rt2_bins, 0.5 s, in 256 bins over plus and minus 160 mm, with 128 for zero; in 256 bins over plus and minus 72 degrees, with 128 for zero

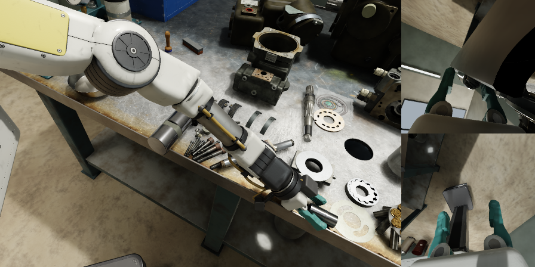R 398 -265 328, 0 0 -100, 0 -100 0, 72. L 658 23 23, 66 -55 -51, 59 80 -11, 47. Camera 324 -104 530, 21 61 -76, 96 -27 5

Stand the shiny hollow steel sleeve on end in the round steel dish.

0 128 128 128 128 128 128 0 128 128 128 128 128 129 229
